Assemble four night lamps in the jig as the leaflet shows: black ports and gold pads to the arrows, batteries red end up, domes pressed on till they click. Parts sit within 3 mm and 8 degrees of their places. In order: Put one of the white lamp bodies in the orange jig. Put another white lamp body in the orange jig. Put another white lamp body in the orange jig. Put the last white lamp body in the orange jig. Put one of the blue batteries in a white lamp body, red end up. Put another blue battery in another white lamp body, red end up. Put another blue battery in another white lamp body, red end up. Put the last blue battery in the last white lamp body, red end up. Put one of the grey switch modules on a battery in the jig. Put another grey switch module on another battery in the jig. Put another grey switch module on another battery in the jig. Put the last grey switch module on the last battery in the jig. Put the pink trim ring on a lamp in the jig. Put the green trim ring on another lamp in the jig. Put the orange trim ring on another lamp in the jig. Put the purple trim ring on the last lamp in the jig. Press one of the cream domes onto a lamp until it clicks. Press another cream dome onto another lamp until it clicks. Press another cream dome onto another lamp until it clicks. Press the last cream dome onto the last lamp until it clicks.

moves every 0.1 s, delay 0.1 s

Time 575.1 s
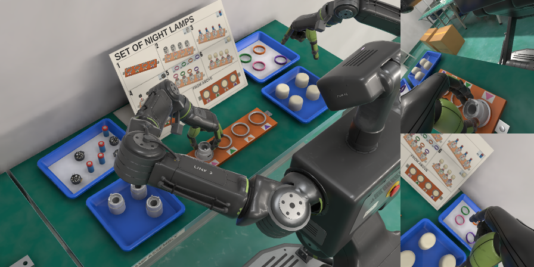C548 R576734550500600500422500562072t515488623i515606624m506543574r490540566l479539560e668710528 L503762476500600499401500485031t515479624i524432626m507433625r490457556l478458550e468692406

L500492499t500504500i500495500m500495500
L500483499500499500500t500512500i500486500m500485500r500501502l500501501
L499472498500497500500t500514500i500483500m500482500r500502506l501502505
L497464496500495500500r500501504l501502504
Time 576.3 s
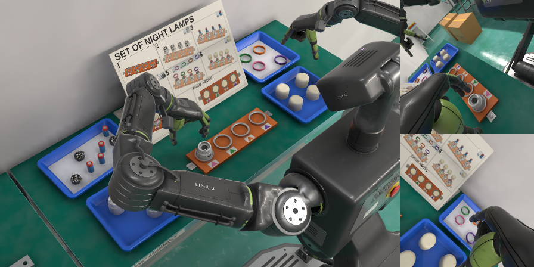C548 R576734550500600500422500562072t515488623i515606624m506543574r490540566l479539560e668710528 L491743465500600498409499460067t515494624i524412626m507412625r490461566l478460559e468686386

hold
hold
hold
L499499498
L496498496499499501500
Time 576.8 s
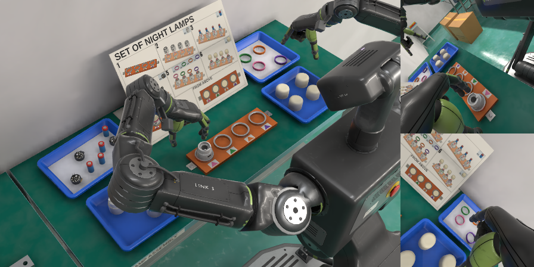C548 R576734550500600500422500562072t515488623i515606624m506543574r490540566l479539560e668710528 L491743465500600498409500459067t515494624i524412626m507412625r490460566l478460559e468686386

L493497494499497503500e503493495
L491496492499496504500e504491493
L490495490498494504500e504492490
L487495487498493505500e505492488
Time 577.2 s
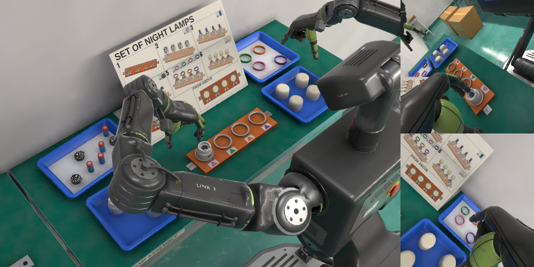C548 R576734550500600500422500562072t515488623i515606624m506543574r490540566l479539560e668709528 L487742462496600496412494453067t515494624i524412626m507412625r490460566l478460559e470683383

L485494485498492505500e506491485
L483493483498491506500e507491483
L482493481497490506500e509490481
L481492478497489506500e510491479
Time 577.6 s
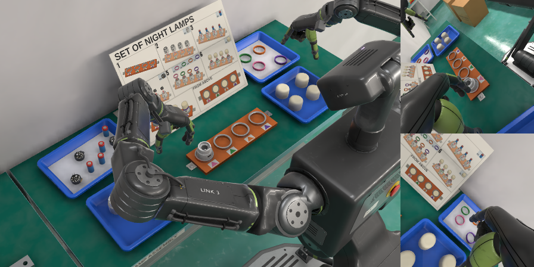C548 R576734550500600500422500562072t515488623i515606624m506543574r490540566l479539560e668710528 L479739455488599492420486442067t515494624i524412626m507412625r490460566l478460559e473679375

L481492476498487506500e510493476
L481492475498486506500e511493474
L481492474498486505500e512494475
L482492473499485505500e513497473
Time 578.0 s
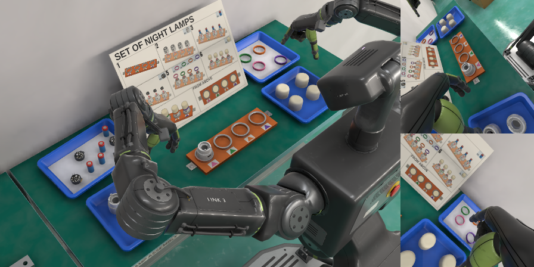C548 R576734550500600500422500562072t515488623i515606624m506543574r490540566l479539560e668709528 L470736444482597486435478428067t515494624i524412626m507412625r490460566l478460559e477676364

L484493472500485504500e514499472
L485495472500485503500e514501472
L487497472501484503500e513505473
L489498474501484502500e512508473
